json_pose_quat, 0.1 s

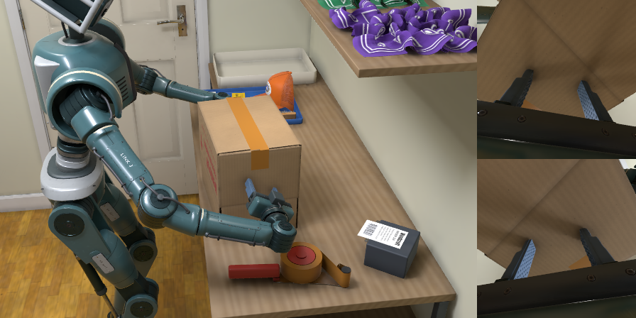R 482 -283 971, -4 100 -1, -87 -3 49, 70. L 455 67 962, 5 -100 0, 86 4 -51, 70. Base. Camera 247 -1497 1828, 12 84 -53, 99 -15 -1
{"right": {"position": [0.482, -0.283, 0.971], "rotation": [0.344, -0.371, 0.604, 0.616], "gripper": 0.070}, "left": {"position": [0.455, 0.067, 0.962], "rotation": [0.366, 0.335, 0.621, -0.607], "gripper": 0.070}, "base": [0.000, 0.000, 0.000]}

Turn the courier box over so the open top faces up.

{"right": {"position": [0.481, -0.277, 0.989], "rotation": [0.341, -0.375, 0.601, 0.618]}, "left": {"position": [0.455, 0.062, 0.980], "rotation": [0.365, 0.330, 0.625, -0.606]}}
